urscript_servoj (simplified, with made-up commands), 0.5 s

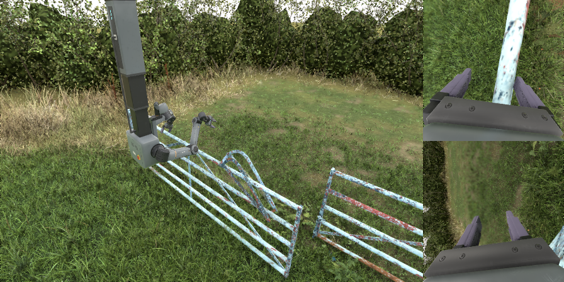R joints 68 -5 -27 77 58 -99 -145, 724 -97 1148, 76 7 -65, -57 -41 -71, 56. L joints 113 -9 121 81 49 50 98, 488 515 908, -34 32 -89, 94 6 -33, 94. Torso joints 288. Base. Camera -723 -1803 2174, 56 68 -48, 77 -64 -1
right: servoj([1.1951, -0.0916, -0.4675, 1.3457, 1.0195, -1.7292, -2.5312])
right: rq_move(103)
left: servoj([1.9708, -0.1639, 2.1185, 1.4217, 0.8492, 0.8801, 1.7067])
left: rq_move(0)
set_torso([0.288])
set_base([0.000, 0.000, 0.0000])

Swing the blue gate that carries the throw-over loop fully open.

left: servoj([1.9649, -0.1681, 2.0933, 1.4609, 0.9016, 0.9666, 1.6407])
set_base([0.000, 0.000, 0.0007])
